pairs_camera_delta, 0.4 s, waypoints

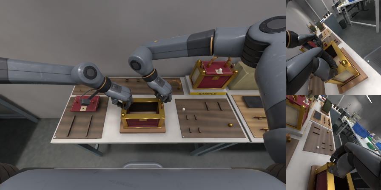R 89 10 573, 0 58 82, 88 39 -27, 15, tips 16 31 123, 25 62 124, 6 61 124, -14 43 56. L -88 52 547, 0 57 82, -100 0 0, 0, tips 16 -38 122, 24 -53 124, 6 -53 124, -14 -43 56. Base. Head 0 55. Camera 1405, 0 -57 -82

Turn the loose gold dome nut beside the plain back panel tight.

R: position x=+1 y=-1 z=-1 rotation rx=+0.1 ry=-24.4 rz=-34.6 grip=+7 thumb thumb_x=+0 thumb_y=-3 thumb_z=+0 index index_x=+0 index_y=+3 index_z=+0 middle middle_x=+0 middle_y=+4 middle_z=+0 ring ring_x=+0 ring_y=+0 ring_z=+0 | L: position x=-1 y=+2 z=+5 rotation rx=-0.1 ry=-0.2 rz=-0.1 thumb thumb_x=+8 thumb_y=-37 thumb_z=-21 index index_x=-2 index_y=+22 index_z=-12 middle middle_x=+0 middle_y=+19 middle_z=-10 ring ring_x=+0 ring_y=+0 ring_z=+0 | base forward=+0 left=+0 turn_left=+0.0 | head pan=+0.1 tilt=+0.0
